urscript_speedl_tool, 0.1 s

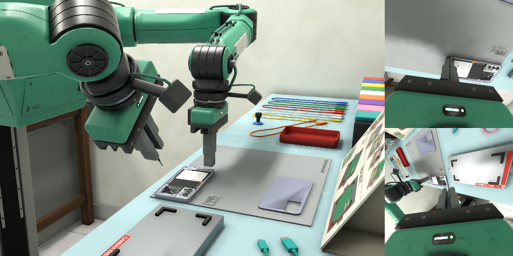R -56 182 569, 26 76 59, -31 65 -70, 8. L 38 304 866, 0 100 1, -36 0 -93, 0. Base. Camera 337, 0 26 97, 100 0 0

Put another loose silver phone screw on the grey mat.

speedl(in_tool([0.000, 0.000, 0.000, 0.00, 0.00, 0.00]), a=5) # right
rq_move(255) # right
speedl(in_tool([0.041, 0.001, 0.004, 0.00, 0.00, 0.00]), a=5) # left
rq_move(255) # left
set_base([0.000, 0.000, 0.00])
